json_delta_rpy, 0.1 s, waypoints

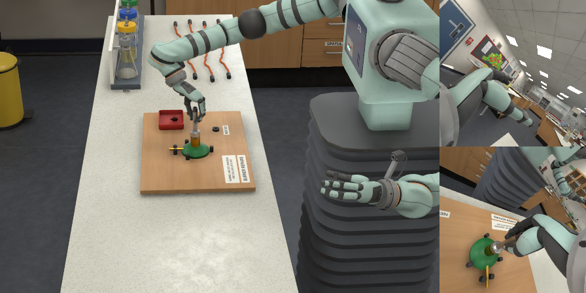R 468 -189 133, -3 2 -100, -77 64 4, 6, tips 13 29 104, 20 47 105, 5 49 105. L 234 486 347, 92 -37 11, -32 -90 -30, 81, tips 13 10 103, 18 -89 104, 3 -89 105. Base. Camera 555 1698 1145, -7 -86 -51, -100 8 1

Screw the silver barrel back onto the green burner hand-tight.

{"right": {"position": {"x": -0.2, "y": -0.3, "z": -0.9}, "rotation": {"roll": -0.1, "pitch": 0.0, "yaw": -21.0}, "grip": 0.00, "thumb": {"thumb_x": 1.6, "thumb_y": 11.4, "thumb_z": -3.8}, "index": {"index_x": -1.2, "index_y": -4.5, "index_z": -1.9}, "middle": {"middle_x": -0.4, "middle_y": -5.9, "middle_z": -3.0}}, "left": {"position": {"x": -0.7, "y": -0.2, "z": -0.1}, "rotation": {"roll": 0.1, "pitch": 0.0, "yaw": 0.0}}, "base": {"forward": 0.0, "left": -0.1, "turn_left": 0.0}}
